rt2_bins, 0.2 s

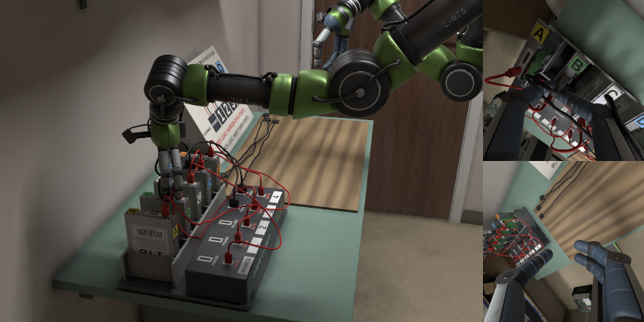R 470 -221 322, 27 27 -92, -52 -77 -38, 32, tips 0 -25 145, 12 24 146, -12 24 147. L 724 273 179, -5 17 -98, 53 -83 -17, 10, tips 0 -3 139, 12 -16 144, -12 -43 147. Base. Camera 315 1165 690, 24 -87 -43, -96 -26 -2

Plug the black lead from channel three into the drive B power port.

0 128 128 128 128 128 128 190 128 128 128 128 128 128 128 128 128 128 128 128 128 128 128 255 128 128 128 128 128 128 128 128 128 128 128 128
